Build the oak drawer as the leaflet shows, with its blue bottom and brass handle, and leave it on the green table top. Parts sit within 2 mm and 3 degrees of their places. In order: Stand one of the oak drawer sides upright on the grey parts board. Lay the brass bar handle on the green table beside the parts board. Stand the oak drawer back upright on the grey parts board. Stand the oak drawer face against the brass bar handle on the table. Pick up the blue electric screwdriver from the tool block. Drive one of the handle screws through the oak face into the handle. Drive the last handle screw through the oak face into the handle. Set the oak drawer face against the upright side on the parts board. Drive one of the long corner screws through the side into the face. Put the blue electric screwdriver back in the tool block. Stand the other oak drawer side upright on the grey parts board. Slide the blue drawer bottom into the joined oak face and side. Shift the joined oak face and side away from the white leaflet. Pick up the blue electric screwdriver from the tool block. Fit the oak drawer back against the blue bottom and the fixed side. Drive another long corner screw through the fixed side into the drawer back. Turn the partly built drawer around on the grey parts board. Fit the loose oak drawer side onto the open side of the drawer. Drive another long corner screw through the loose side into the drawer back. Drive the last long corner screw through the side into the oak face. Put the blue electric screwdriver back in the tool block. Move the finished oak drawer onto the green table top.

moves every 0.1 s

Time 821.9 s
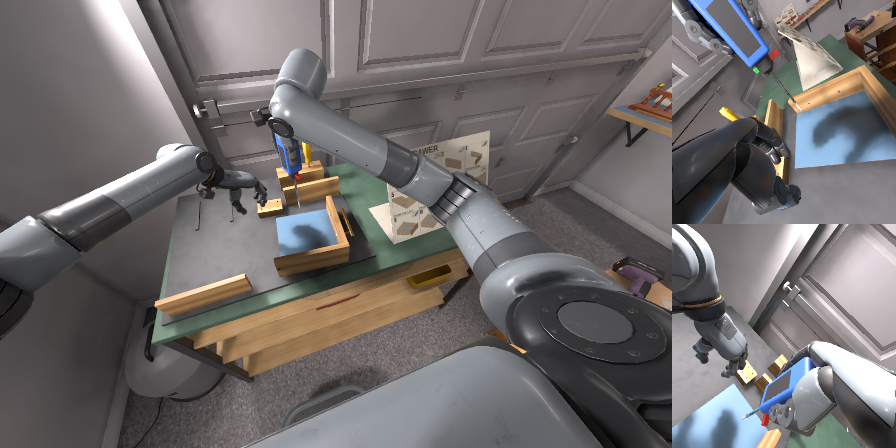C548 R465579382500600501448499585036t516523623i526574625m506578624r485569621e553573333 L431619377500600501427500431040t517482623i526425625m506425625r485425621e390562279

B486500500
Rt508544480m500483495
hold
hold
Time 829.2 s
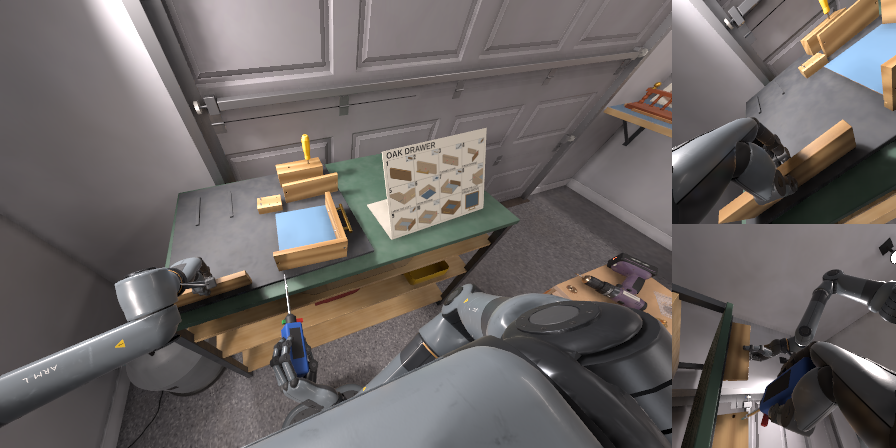C549 R472645287474500597421443478036t517523623i526574625m506577624r485569621e565614294 L409642321500600500537500407011t517470624i524443625m506442625r487443621e371566226

Lt508451471i498527486m500516492r501508497
Lt507453472
Lt507454473
Li498528485m500517491
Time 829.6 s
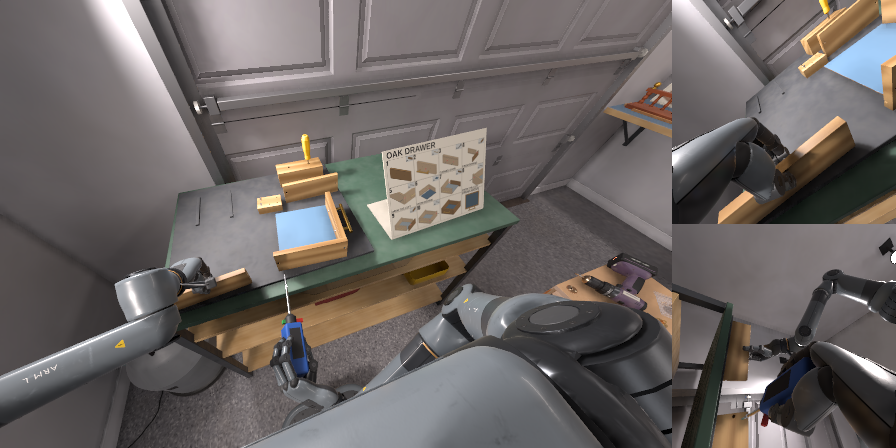C549 R472645287474500597421443478036t517523623i526574625m506577624r485569621e565614294 L409642321500600500537500407008t517467623i524442625m506442625r487443621e371566226

hold
hold
L500496500
L501491501500501500500
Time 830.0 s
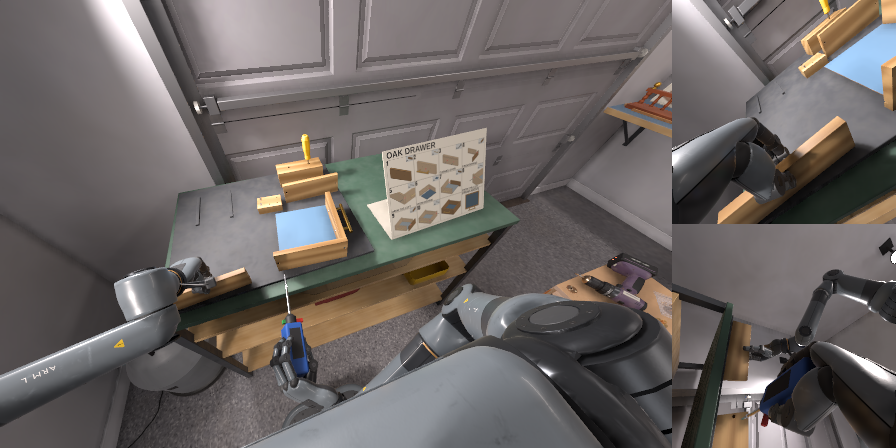C549 R472645287474500597421443478036t517523623i526574625m506577624r485569621e565614294 L409642321500600500537500407008t517467623i524442625m506442625r487443621e371566226

L502485504499504500500
L503482507497507500500
L505481514496512500500
L507483519494518500500
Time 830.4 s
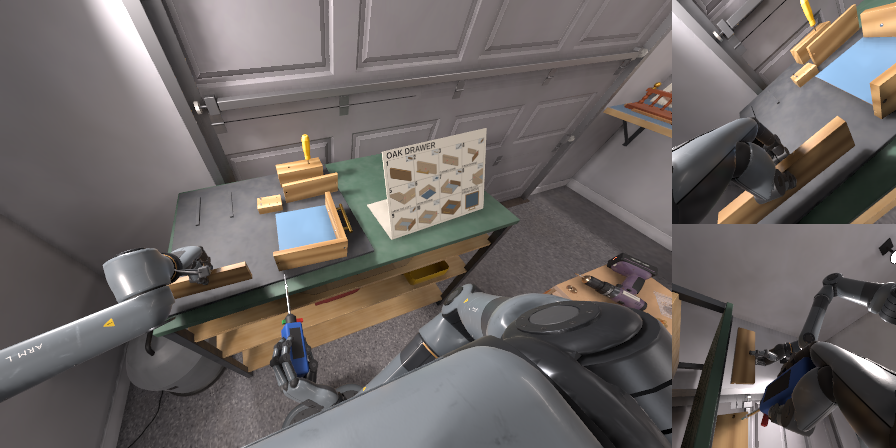C549 R472645287474500597421443478036t517523623i526574625m506577624r485569621e565614294 L410634325500600495524496403008t517467623i524442625m506442625r487443621e370562228

L508485524493521500500
L508486527494523500500
Rt504543481 L508486529495523499500
L507486530496523499500
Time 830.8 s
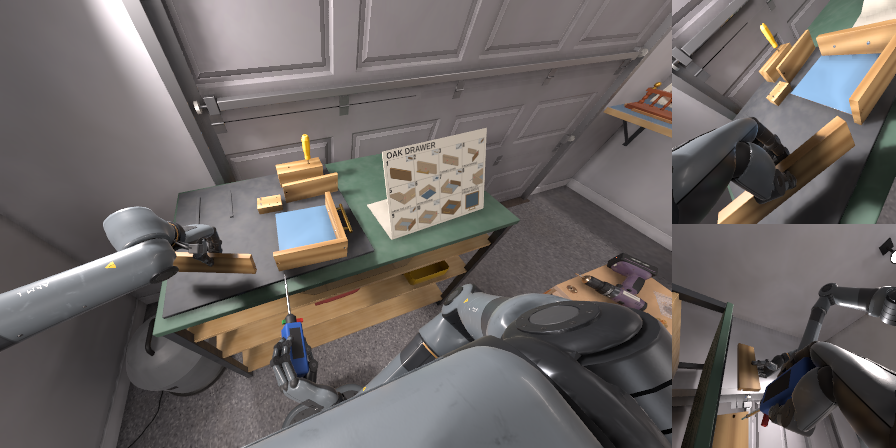C549 R472645287474500597421443478036t517523623i526574625m506577624r485569621e565614294 L413629335498599487495487401008t517467623i524442625m506442625r487443621e371559239

L507487532498523500500
L507489532499522500500
L508490532501522500500
L509492532503523499500e512499529
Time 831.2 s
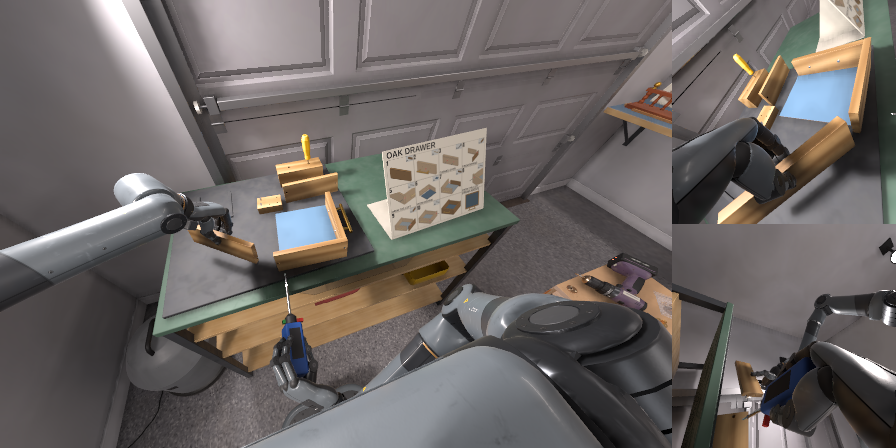C549 R472645287474500597421443479036t515523623i526573625m506578624r485569621e565614294 L417625351494599487458486410008t517467623i524442625m506442625r487443621e375558252

L512495531504523499500
L515497529505523500500
Rt507544481 L520499526505524499500
L523501522504524498500
